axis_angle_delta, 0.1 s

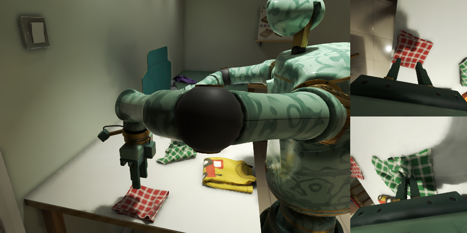R 479 -81 799, -1 48 -87, 1 -87 -48, 9. L 518 270 870, -1 0 -100, 0 -100 0, 40. Base. Camera 284 767 1266, 24 -90 -37, -97 -26 0

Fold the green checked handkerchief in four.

right position: 0.0 0.0 0.2; rotation: -0.91 0.41 0.05 0.3; gripper: 0.5
left position: 0.0 0.0 0.0
base: 0.0 0.0 0.0
